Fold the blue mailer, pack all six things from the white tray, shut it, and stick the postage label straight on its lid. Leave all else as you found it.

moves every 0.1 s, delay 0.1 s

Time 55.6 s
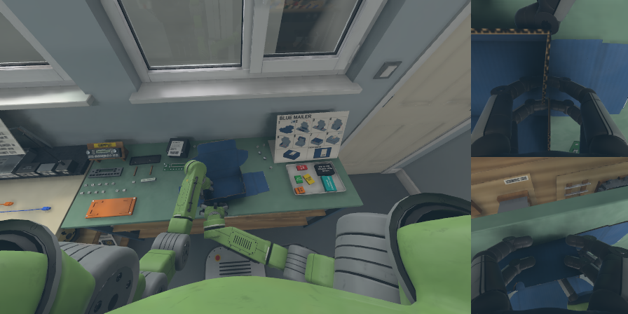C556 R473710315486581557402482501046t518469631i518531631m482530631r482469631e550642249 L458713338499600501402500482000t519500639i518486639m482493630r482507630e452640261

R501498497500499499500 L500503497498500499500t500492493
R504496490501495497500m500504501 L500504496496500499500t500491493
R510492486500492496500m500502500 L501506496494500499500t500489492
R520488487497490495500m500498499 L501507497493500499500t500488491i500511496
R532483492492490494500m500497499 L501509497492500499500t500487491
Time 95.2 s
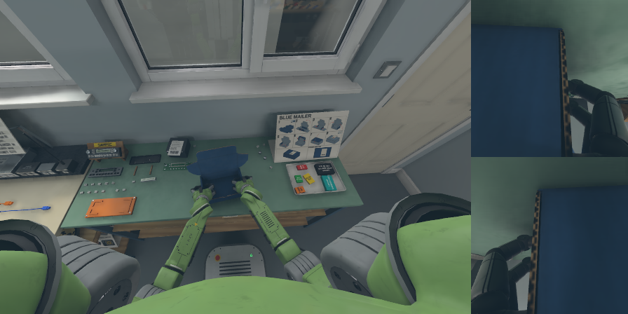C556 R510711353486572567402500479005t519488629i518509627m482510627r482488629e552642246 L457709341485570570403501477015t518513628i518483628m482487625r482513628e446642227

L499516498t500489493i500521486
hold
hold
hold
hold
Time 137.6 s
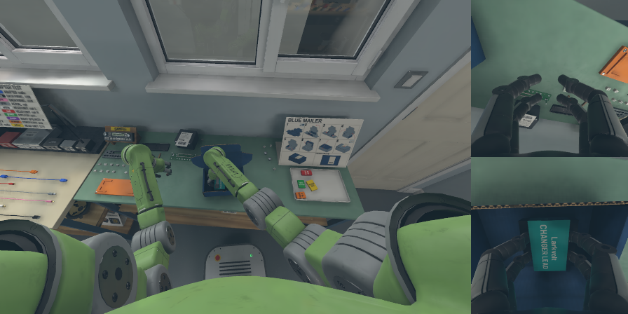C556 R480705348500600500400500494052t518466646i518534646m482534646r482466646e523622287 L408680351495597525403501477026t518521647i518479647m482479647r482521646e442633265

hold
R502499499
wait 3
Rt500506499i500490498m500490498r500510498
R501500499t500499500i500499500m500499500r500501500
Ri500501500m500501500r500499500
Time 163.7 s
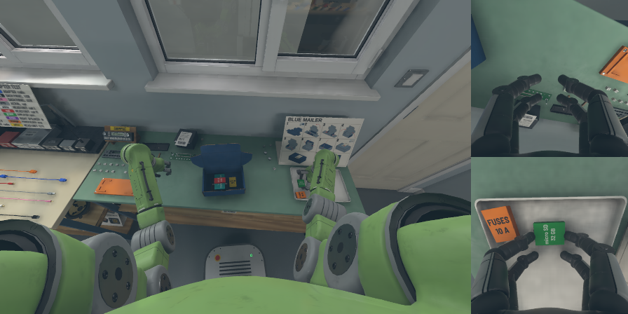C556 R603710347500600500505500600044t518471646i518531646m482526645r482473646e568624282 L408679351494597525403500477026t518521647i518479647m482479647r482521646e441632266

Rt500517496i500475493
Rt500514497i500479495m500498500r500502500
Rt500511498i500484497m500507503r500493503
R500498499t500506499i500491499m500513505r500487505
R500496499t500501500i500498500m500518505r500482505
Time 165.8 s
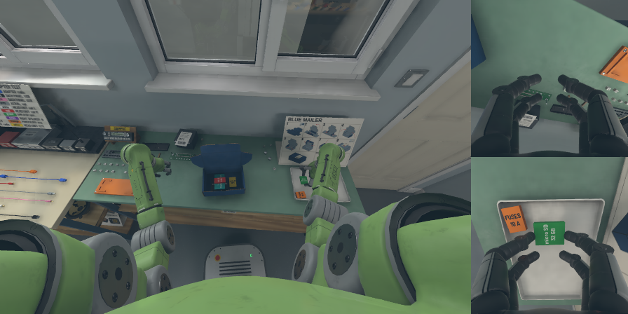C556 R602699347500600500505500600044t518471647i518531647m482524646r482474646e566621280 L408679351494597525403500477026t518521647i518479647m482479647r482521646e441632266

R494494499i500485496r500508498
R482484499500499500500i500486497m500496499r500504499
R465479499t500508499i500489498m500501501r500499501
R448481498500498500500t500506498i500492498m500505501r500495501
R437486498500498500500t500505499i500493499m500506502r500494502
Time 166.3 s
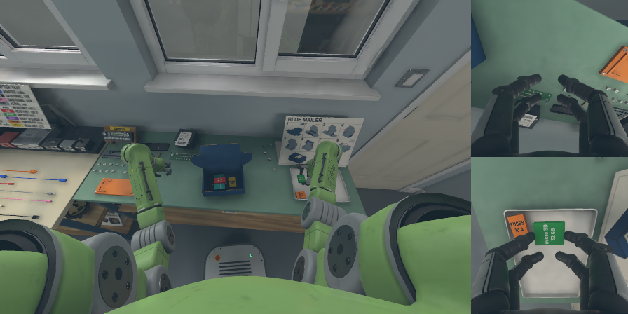C556 R595694347500600500504500600043t518471647i518530647m482517644r482481644e562620277 L408679351494597525403500477026t518521647i518479647m482479647r482521646e441632265

R432489498499497500500t500504499i500494499m500506501r500494501
R430492498499497501500i500495499
R430493499
R431493498500498501500t500506499i500491499m500498500r500502500
R431493498500497501500t500508498i500487497m500494498r500506498
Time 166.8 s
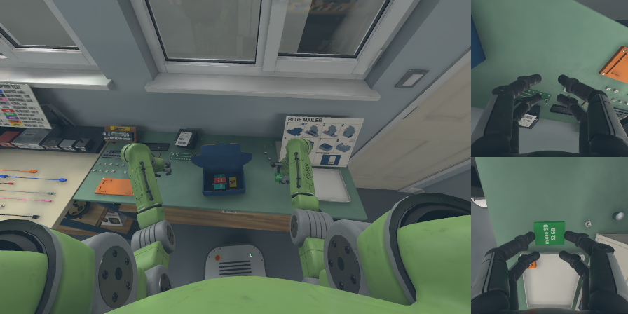C556 R562688347501600500500500600044t518471647i518531647m482524646r482474646e552617271 L408679351494597525403500477026t518521647i518479647m482479647r482521646e442632266

R430493498t500509498i500486497m500493498r500507498
R430492498499498501500t500508498i500488497m500496499r500504499
R431494499500497501500t500507499i500490498m500501501r500499501
R431499502500497501500t500505499i500492498m500504501r500496501
R436510505t500504499i500494499m500505501r500495501
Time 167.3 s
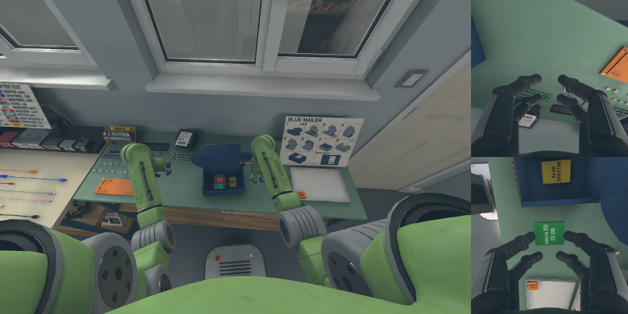C556 R526684347501600500496500600043t518471647i518530647m482519645r482480644e544614272 L408679351494597525403500477026t518521647i518479647m482479647r482521646e442632266

R445524508500498501500i500495499m500505501r500495501
R462536508t500504499r500496501
R482543504t500506499i500492499m500499500r500501500
R496540500t500508498i500488498m500494499r500506499
R501531498t500509498i500486497m500493498r500507498
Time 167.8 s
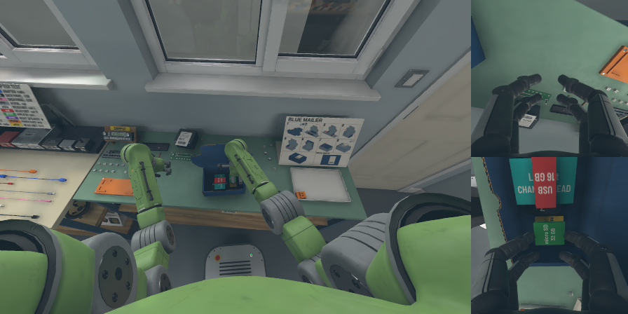C556 R503698351501600499493501600044t518471647i518531647m482524646r482474646e534617283 L408679351495597525403500477026t518521647i518479647m482479647r482521646e442632265

R502518499i500488497m500496499r500504499
R501508499t500507499i500490498m500501500r500499500
Rt500505499i500492498m500504501r500496501
R500500499t500504499i500494499m500505501r500495501
Ri500495499m500505501r500495501
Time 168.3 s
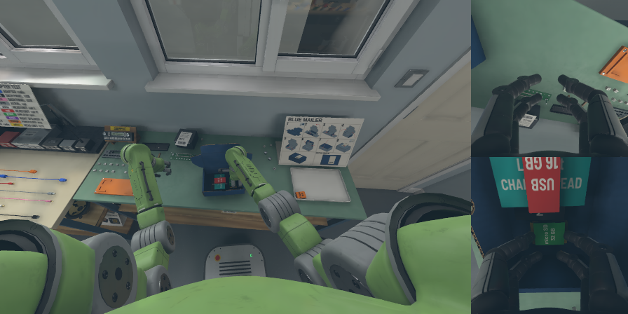C556 R503707351500600500493500600043t518471647i518530647m482520645r482479645e533620284 L408679351495597525403500477026t518521647i518479647m482479647r482521646e442632266

Rt500504499m500504501
Rt500506499i500492499m500499500r500501500
R502500499t500509498i500488498m500494499r500506499
Rt500510498i500486497m500492498r500507498
Rt500509498i500487497m500495499
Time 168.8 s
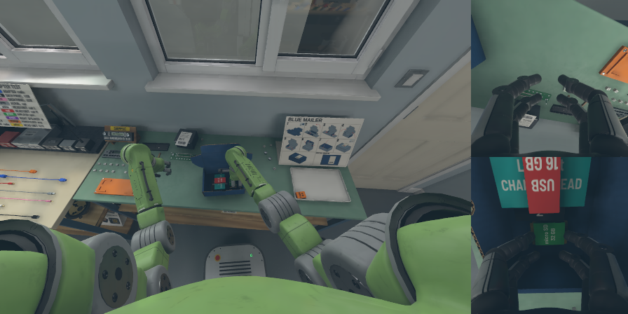C556 R503707351500600500493500600043t518471647i518530647m482522646r482476645e534620284 L408679351495597525403500477026t518521647i518479647m482479647r482521646e442632266

Rt500507498i500490498m500501500r500499500
Rt500505499i500492499m500505501r500496502
R501500500t500504499i500494499m500506501r500494502
R501500502t500503499i500495499m500505501r500495501 B498500500
R501500505i500496499m500504501r500496500 B495500500
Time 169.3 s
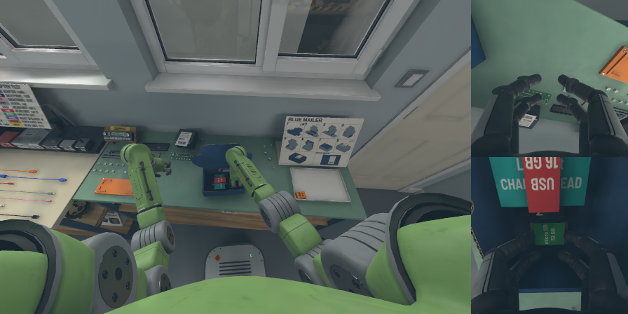C556 R503707351500600500493500600044t518470647i518530647m482523645r482476646e534620284 L408679351495597525403500477026t518521647i518479647m482479647r482521646e442632266

R500500508t500506499i500494499m500500501r500500499 B491500500
R500499510t500510498i500488497m500494498r500506498 B488500500
R500499511t500514497i500483496m500488496r500512497 B487500500
R500499511i500482495m500489496r500511497 B487500500
R500499511t500508498i500488497m500500501r500500501 B488500500
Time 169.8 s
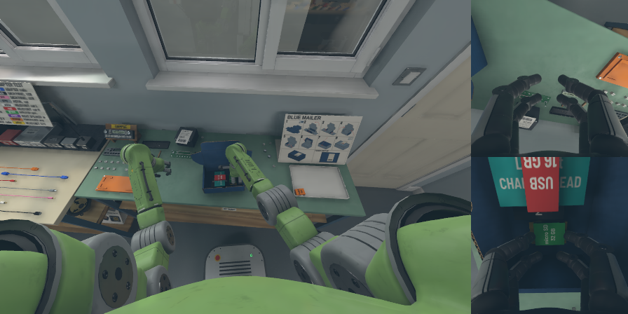C556 R503707356500600500493500600043t518471647i518530647m482517643r482482643e532619289 L408679351495597525403500477026t518521647i518479647m482479647r482521646e442632266

R500499509t500503499i500494499m500510503r500490503 B490500500
R500500505t500501500i500498500m500513504r500487504 B494500500
R501500502
Rt500504499i500494499m500502500r500498500
Rt500508498i500489498m500494498r500506498
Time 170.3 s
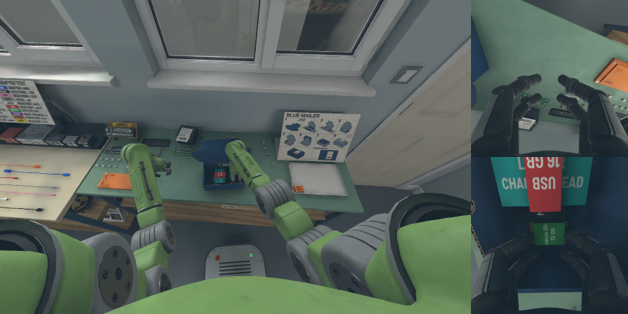C556 R503707360500600500493500600045t518470647i518531647m482526647r482473647e531618293 L408679352495597525403500477026t518521647i518479647m482479647r482521646e442632266

Rt500511498i500485497m500490497r500510497
R500499499t500512497i500484496m500490497r500510497
Rt500510498i500486497m500495499r500505499
Rt500504499i500494499m500507502r500493502
Rt500502500i500498500m500512503r500488503
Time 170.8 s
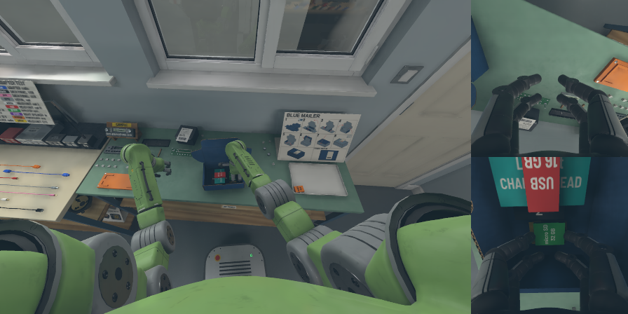C556 R502707359500600500493500600043t518471647i518530647m482516644r482483644e531618292 L408679351495597525403500477026t518521647i518479647m482479647r482521646e442632265

hold
Rm500505501r500495501
Rt500505499i500493499m500497500r500503500
Rt500502499i500497499m500498499r500502499
R501500499t500499500i500501500m500499500r500501500
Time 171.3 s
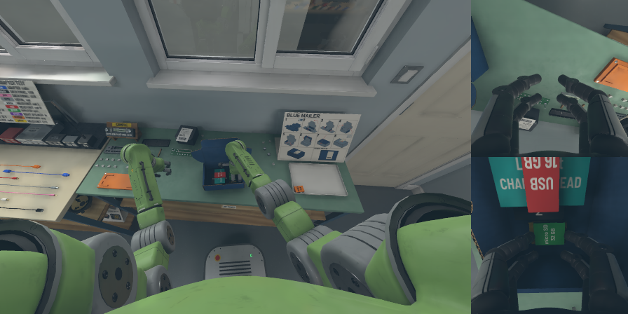C556 R502707359500600500493500600044t518470647i518531647m482525646r482473646e531618292 L408679351495597525403500477026t518521647i518479647m482479647r482521646e442632265

Rm500502500r500498500
Rt500498500i500502500m500503500r500497500
R501498499t500497500i500503500m500504500r500496500
R501497499t500496500i500504500m500505500r500495500
R501487499t500493500i500508500m500511501r500490501
R501474499i500505500
R507461498m500507500r500494500
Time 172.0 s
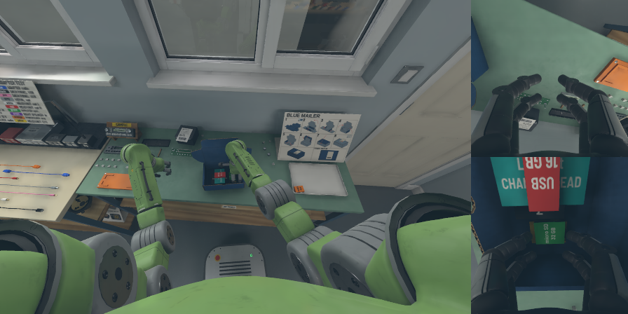C556 R503705359500600500493500600056t518464647i518536647m482532646r482467646e531617292 L408679351495597525403500477026t518521647i518479647m482479647r482521646e442632265

R516455496
R533465492
R551483488m500501500r500499500
R563497484
R566500484499500500500
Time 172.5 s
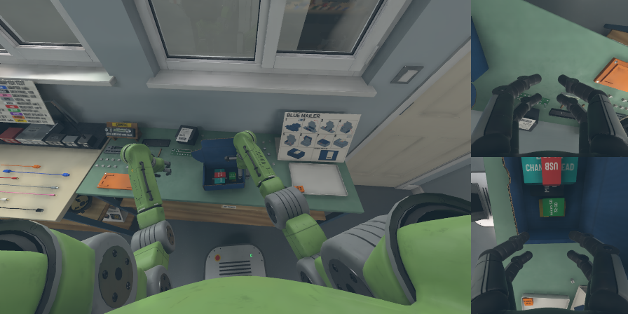C556 R515689357500600501493499600062t518461647i518539647m482538646r482461647e539614283 L408679351495597525403501478026t518521647i518479647m482479647r482521646e442632265

R567501484
R566501485
R566502484
R566504484
R565505484
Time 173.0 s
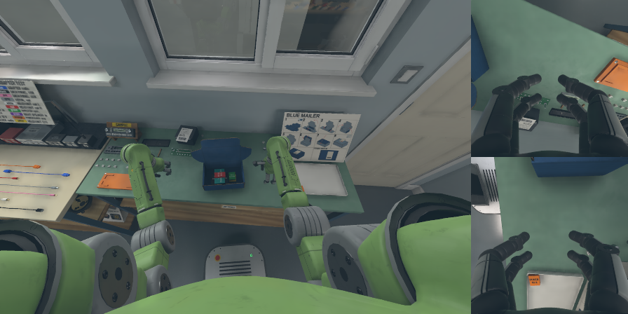C556 R548689349499600501493499600062t518461647i518539647m482539647r482461647e549616272 L408679351495597525403501478026t518521647i518479647m482479647r482521646e441632266

R565505484
R565506484
R564507485
R555508487500499499500
R543510489
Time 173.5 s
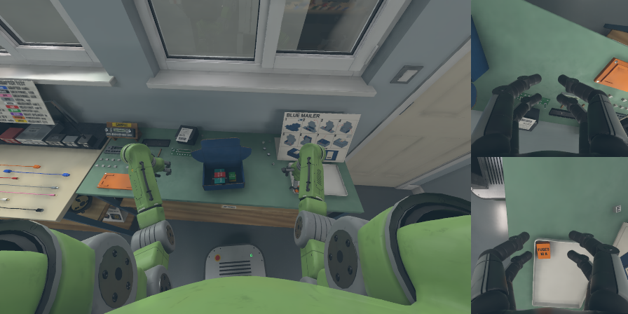C556 R580692342499600500493499600062t518461647i518539647m482539647r482461647e556618269 L408679351495597525403500477026t518521647i518479647m482479647r482521646e441632266

R526508492
R512504496
hold
hold
hold
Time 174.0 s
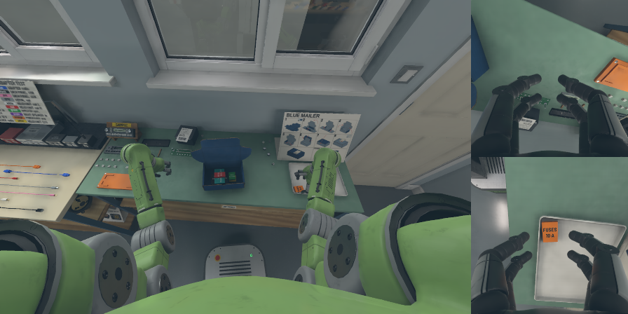C556 R593695338499600500492500600062t518461647i518539647m482539647r482461647e559619270 L408679351494597525403500477026t518521647i518479647m482479647r482521646e441632266

hold
hold
R499499499
hold
hold
hold
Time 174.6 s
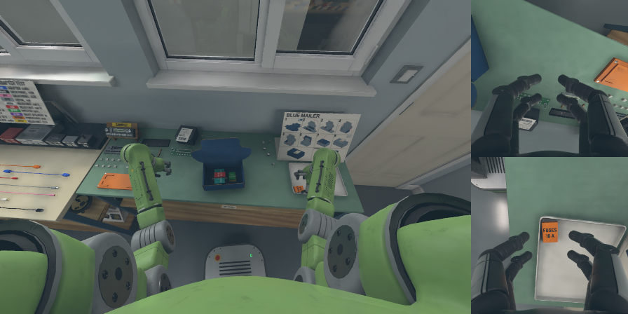C556 R592695338500600500492500600062t518461647i518539647m482539647r482461647e559619270 L408679351494597525403500477026t518521647i518479647m482479647r482521646e441632266

R500501500500494500500t500501500i500498500m500498500r500502500
R501502501500487499500t500505499i500493499m500493499r500507499
R501502501501479499500t500502500i500499500m500499500r500501500
R501503501501475499500
R501503501501472499500
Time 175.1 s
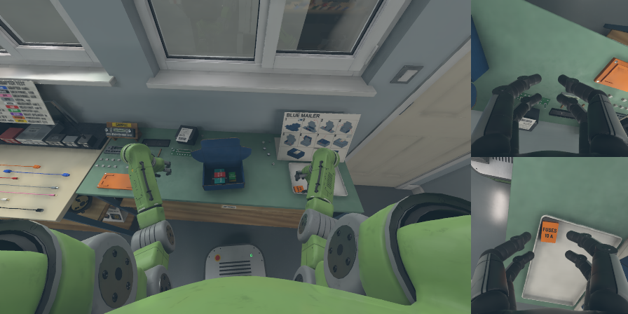C556 R593696339500600501471499596056t518464647i518536647m482535646r482464646e559620270 L408679351494597525403500477026t518521647i518479647m482479647r482521646e441632266

R501503502502471499500t500499500i500501500
R501503502502471499500
R501504502501472499500
R501504502501471499500
R500504501501471499500
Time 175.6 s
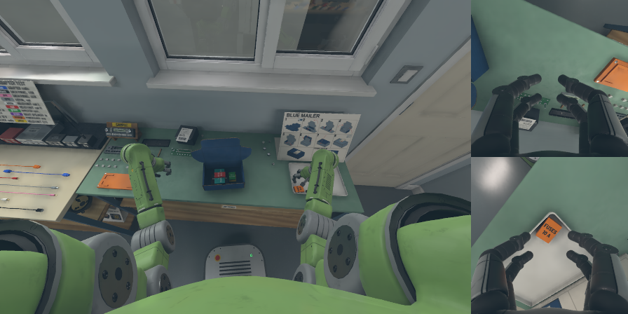C556 R593698341501600503428499569059t518462647i518537647m482537646r482463647e559622270 L408679351495597525403500477026t518521647i518479647m482479647r482521646e441632266

R501503502502471499500
R501503501502471499500
R501503502502472499500
R501503501501473499500
R501503501501477499500
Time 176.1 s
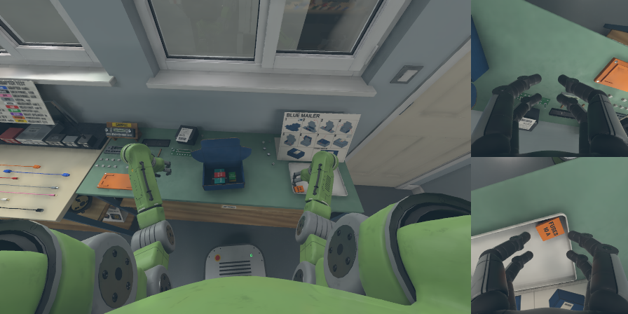C556 R594700342500600506403499524059t518462647i518537647m482537646r482463647e559625270 L408679351495597525403500477026t518521647i518479647m482479647r482521646e441632266

R501502500501482499500
R501500500501490499500
hold
hold
R499505499
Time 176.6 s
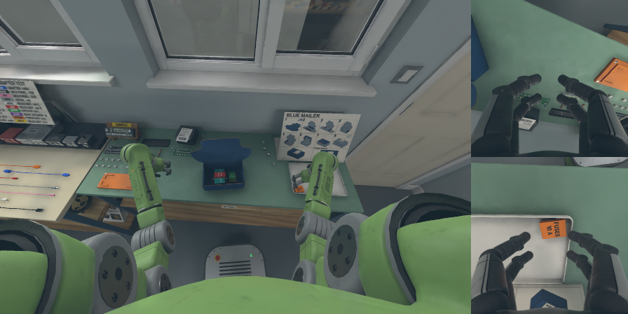C556 R594701342500600507400500502059t518462647i518537647m482537646r482463647e560626270 L408679351494597525403500477026t518521647i518479647m482479647r482521646e441632266

R499510500
R499513500
R500512500
R500509499
R501506499
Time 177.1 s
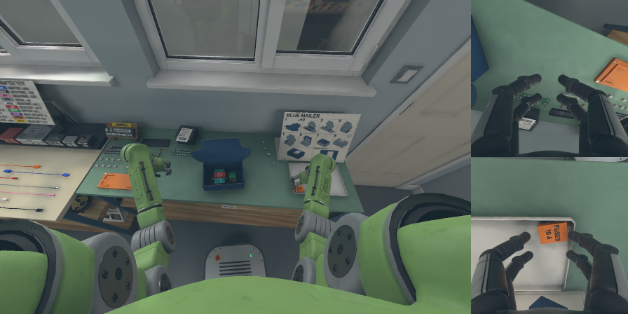C556 R594706343500600507400500503059t518462647i518537647m482537646r482463647e560627270 L408679351494597525403500477026t518521647i518479647m482479647r482521646e441632266

R502503499
R503502499
R505501499
R507500499i500501500
R508500500
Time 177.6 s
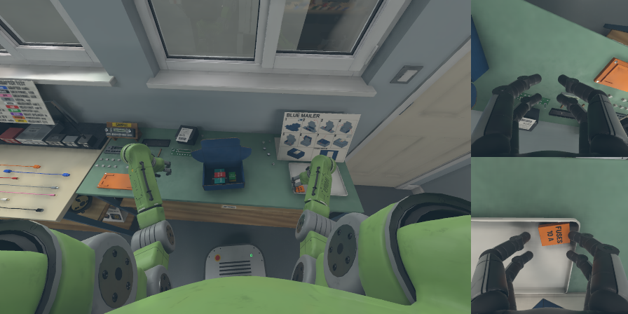C556 R596707343500600507400500503059t518462647i518538647m482537646r482463647e561628271 L408679351495597525403500477026t518521647i518479647m482479647r482521646e441632266

R507500500
R502499499i500499500
R497498499
R495499499i500498500
R496499499i500499500
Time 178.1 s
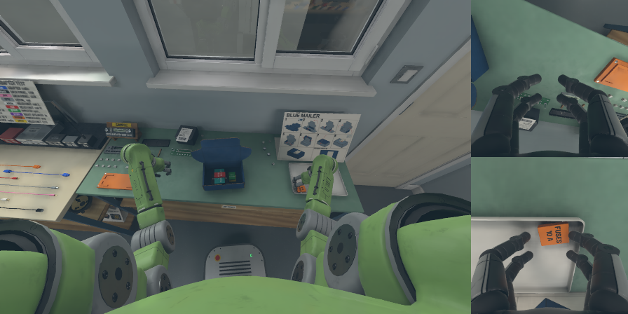C556 R597707343500600507400500503060t518462647i518538647m482537646r482463647e561628272 L408679351494597525403500477026t518521647i518479647m482479647r482521646e441632266

hold
hold
hold
R500501501496501500500
R500504502493502500500
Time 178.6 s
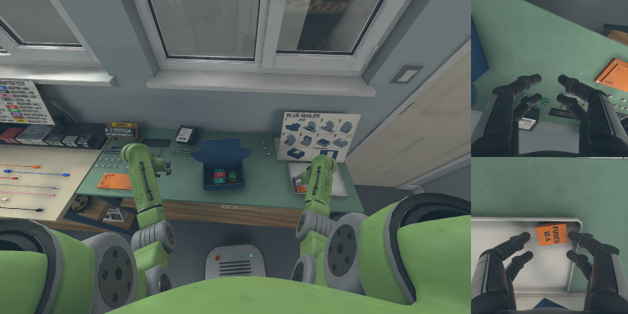C556 R596707343500600507400500503059t518462647i518538647m482537646r482463647e561628271 L408679351494597525403500477026t518521647i518479647m482479647r482521646e441632266

R500506502
R500507501498501500500
R499504499499500500500
R499501499
hold
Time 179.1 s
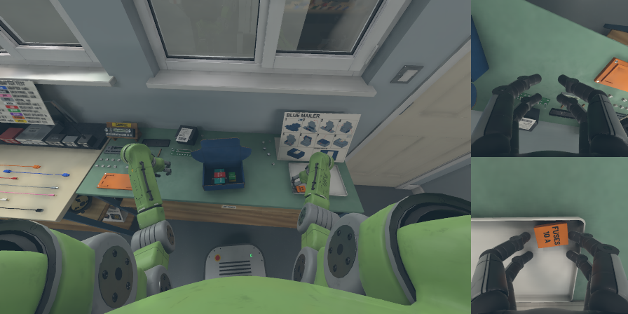C556 R596710343500600500400500504059t518462647i518537647m482537646r482463647e563627276 L408679351494597525403500477026t518521647i518479647m482479647r482521646e441632265

hold
Rt500503500i500497500m500498500r500503500
R500500499t500505500i500495500m500495500r500505500
Rt500505500i500495500
Rt500505500i500495500m500495500r500505500
Rt500505500i500495500m500495500r500505500
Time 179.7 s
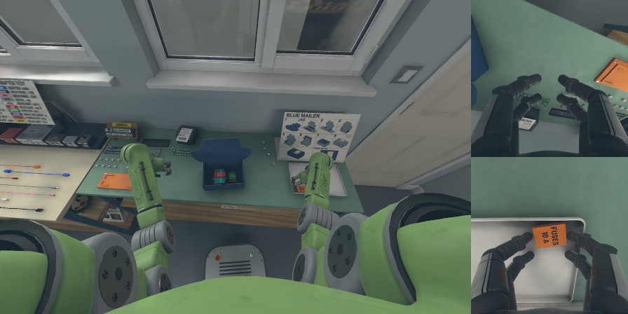C556 R596710344500600500400500504051t518467647i518534647m482533646r482466647e563627277 L408679351494597525403500477026t518521647i518479647m482479647r482521646e441632266

Rt500503499
Rt500509497i500487497m500489497r500512497
Rt500514496i500478494m500481494r500519494
Rt500516496i500475493m500481494r500520494
Rt500517496
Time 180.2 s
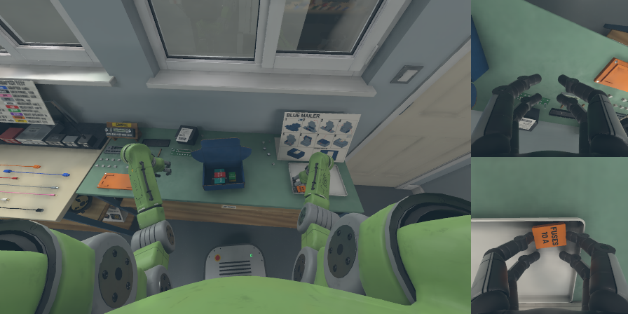C556 R596710343500600500400500504045t518470646i518532646m482521644r482479644e563627277 L408679351495597525403500477026t518521647i518479647m482479647r482521646e441632266

R500499499t500513497i500481496m500499501r500501501
R500498499t500510498i500485497m500507503r500492503
R500495499t500508499i500489498m500510504r500489504
R501489499t500506499i500491499m500510503r500490503
R501482499t500505499i500492499m500508502r500492502
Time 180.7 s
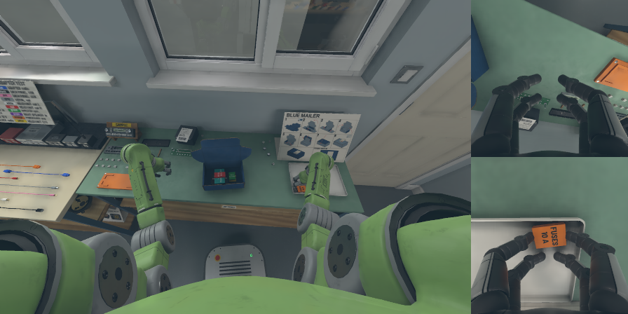C556 R596710343500600500400500504045t518470646i518532646m482514643r482485643e563627276 L408679351494597525403500477026t518521647i518479647m482479647r482521646e441632266

R500475500t500504499i500494499m500506501r500494501
R500472499i500494499m500505501r500495501
R500481499t500503500
R500493499t500505499i500492499m500500501r500500501
Rt500507498i500489498m500496499r500504499
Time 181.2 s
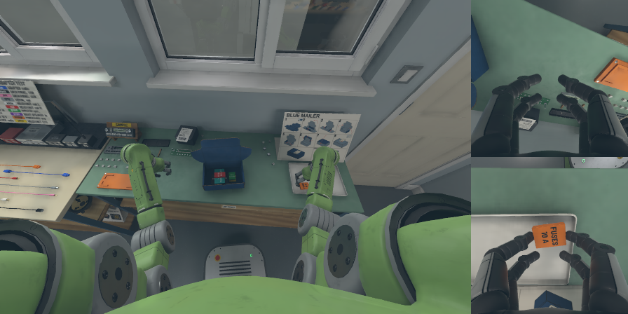C556 R596698343500600500400500504046t518469647i518532647m482525646r482474646e562624275 L408679351494597525403500477026t518521647i518479647m482479647r482521646e441632266

Rt500508498
R498498500500501501500t500506498i500491498m500498499r500502499
R489490501500505501500t500505499i500492499m500501500r500499500e496499498
R477482502500511500500i500493499m500502501r500498501e491499496
R461481505500519500500i500492498r500499500e487495494 Le500500501
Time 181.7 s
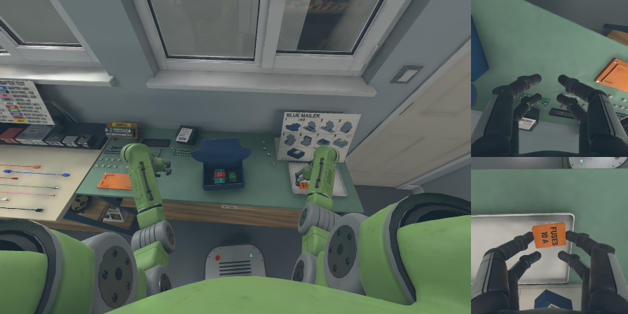C556 R594697344499600500400499507046t518470646i518532647m482522645r482477645e561623275 L408679351494597525403500477026t518521647i518479647m482479647r482521646e441632265

R448485507500525500500t500506499i500491498m500499500
R441490508500528500500
R440494509500529501500t500507499r500501500
R440495509500530501500
R439495509500530501500
